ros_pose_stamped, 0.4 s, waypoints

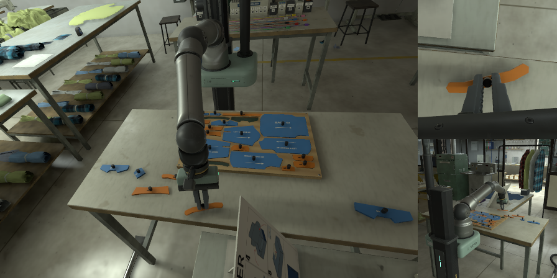R 822 77 40, 31 6 -95, 18 -98 0, 11. Base. Camera 1104 217 616, -68 -21 -71, -17 98 -12
pose: {position: {x: 0.8220, y: 0.0771, z: 0.0399}, orientation: {x: -0.983, y: -0.087, z: -0.161, w: 0.015}}
gripper: {position: 0.0107}
base: {forward: 0.0000, left: 0.0000, turn_left: 0.000}

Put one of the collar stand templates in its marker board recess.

pose: {position: {x: 0.7450, y: 0.0773, z: 0.0726}, orientation: {x: -0.987, y: -0.010, z: -0.158, w: 0.002}}
gripper: {position: 0.0000}
base: {forward: 0.0000, left: 0.0002, turn_left: 0.000}
